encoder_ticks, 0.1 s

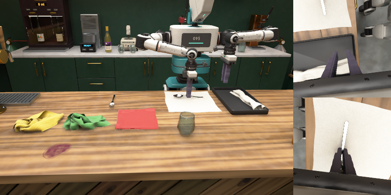R joints 95 29 -102 103 93 -80 -16, 431 -93 936, 0 0 -100, 100 -1 0, 6. L joints 104 41 -96 117 101 -88 -14, 384 140 1018, 0 -1 -100, -100 0 0, 28. Torso joints 400. Base. Camera 1650 -411 1463, -91 4 -40, 4 100 1
3130,2373,893,3221,3101,1139,1869,6,3231,2511,956,3379,3198,1051,1883,28,400,0,0,2048

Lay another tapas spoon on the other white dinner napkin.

3129,2373,892,3221,3101,1139,1869,26,3231,2511,956,3379,3198,1051,1883,28,400,0,0,2048
